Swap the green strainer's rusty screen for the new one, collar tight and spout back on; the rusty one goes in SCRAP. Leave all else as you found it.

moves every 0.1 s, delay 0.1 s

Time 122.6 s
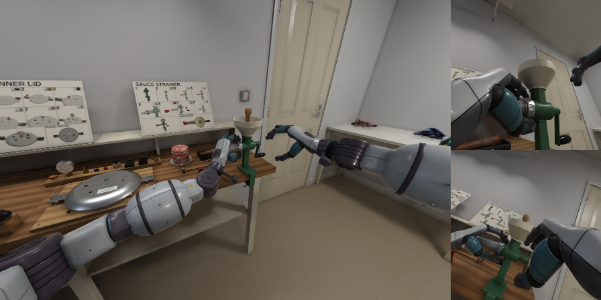C523 R555562395445562556473423558076t521509653i530606655m506606655e661551261 L513571415559522578519590461052t521480653i530408655m505409655e395596296 E496523

L500500500505500502500
hold
hold
hold
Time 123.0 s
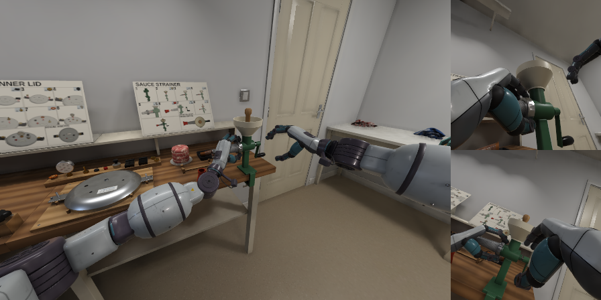C523 R555562395445562556473423558076t521509653i530606655m506606655e661551261 L514571415558519579516593466052t521480653i530408655m505409655e396599295 E496523

Lt500490499i499507499m501503499
L500500500499500499500t501500500i500501500m500501500
L500500500498500499500t500501500i500499500m500499500
L500500500498500499500
L500500500495500498500t501500500i500499500m500499500
L500500501491500496500t500501500i500499500m500498500
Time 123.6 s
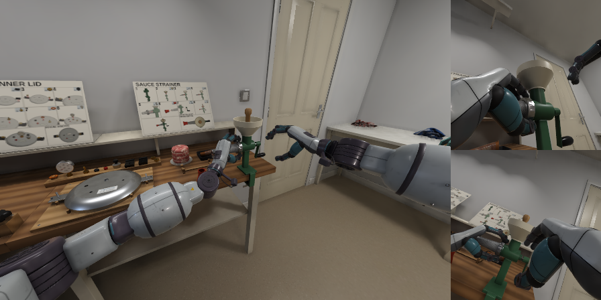C523 R555562395445562556473423558076t521509653i530606655m506606655e661551261 L514571415559519579517592465056t521483653i530406655m505407655e396599295 E496523

L499498501485500493500t500504500i500495500m500494500e495485505
L499498502480500491500t500508500i500491500m500490500e492474508
L499497502474500488500t500506500i500491500m500491500e489460512
L499498503469500487500t500502500i499495500
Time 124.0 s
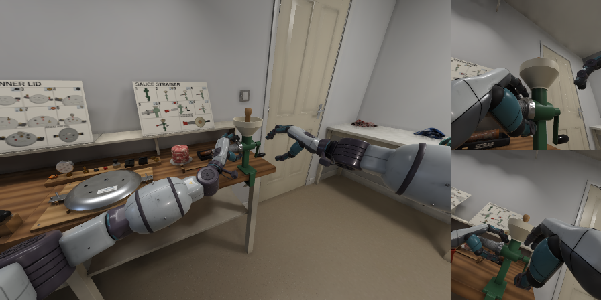C523 R555562395445562556473423558076t521509653i530606655m506606655e661551261 L513571415561528574525581448064t521486653i530401655m505401655e394593297 E496523

L498498503466500486500e492455512
L498499503465500486500
L498499503465500485500e497455510
L498500503464501485500
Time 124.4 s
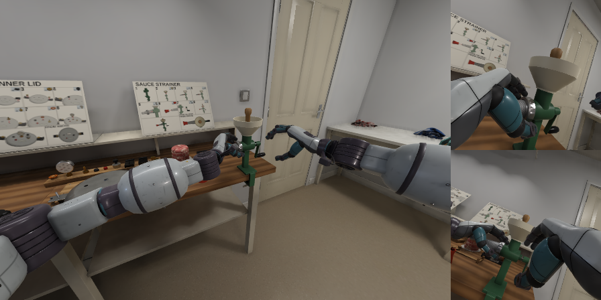C523 R555562395445562556473423558076t521509653i530606655m506606655e661551261 L513570416571545554540537416072t521488653i530396655m505396655e391573302 E496523

L497500504464501486500
L498500504464500486500
L498500504465500485500e508475508
L498502504465500485500
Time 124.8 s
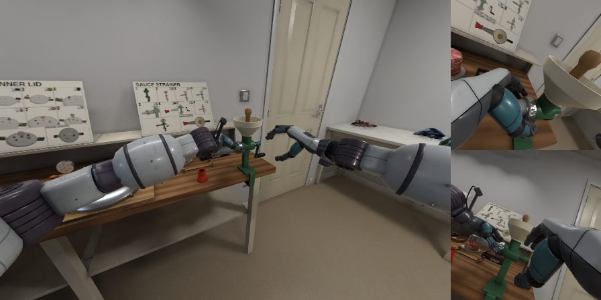C523 R555562395445562556473423558076t521509653i530606655m506606655e661551261 L513571417581549533543490410072t521488653i530396655m505396655e392564305 E496523

L497502504465500485500
L498502503464501485500
L499503503465501485500
L499504503465501485500
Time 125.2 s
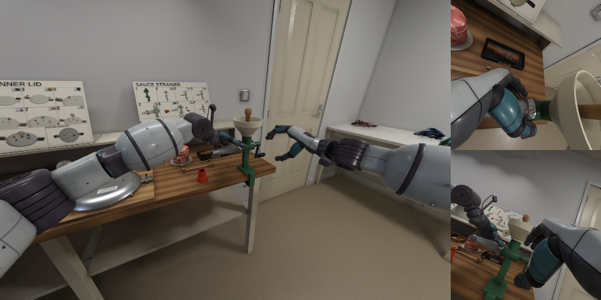C523 R555562395446562556473423558076t521509653i530606655m506606655e661551261 L512571417593537508532434432072t521488653i529396655m505396655e400561309 E496523

L499505502465500485500e527504510
L500505502466500485500e528503509
L500504501470500486500
L500504501475500488500
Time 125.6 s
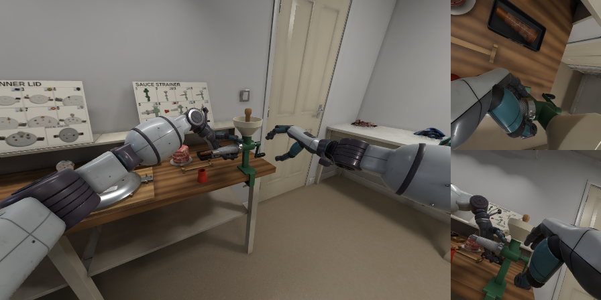C523 R555562395446562556473423558076t521509653i530606655m506606655e661551261 L512571417598518496516407467072t521488653i529396655m505396655e409562312 E496523

L499503501482500492500
L500502500488501495500
L500501500494501498500
L500501500
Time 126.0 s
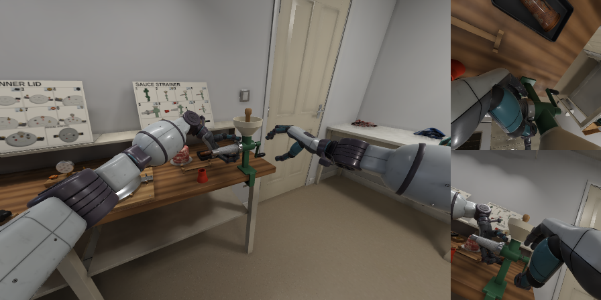C523 R555562395445562556473423558076t521509653i530606655m506606655e661551261 L512572418600503492502400494072t521488653i530396655m505396655e417564314 E496523

L500500500500500500500
hold
Lt500497500i500501500m501502500
Lt500494500i500504500m501505500
Lt500491500i500508500m500508500
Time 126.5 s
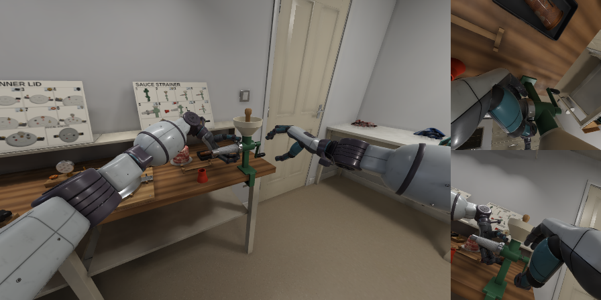C523 R555562395445562556473423558076t521509653i530606655m506606655e661551261 L512572418600502492502400496068t521486653i529397655m506398655e418564315 E496523

L500500500501500501500t500489500i500510500m500510500
L500500500502500501500t500501500i500511500m500511500
L500501500i500511500m500512500
L500502500501500501500i500501500m500506500
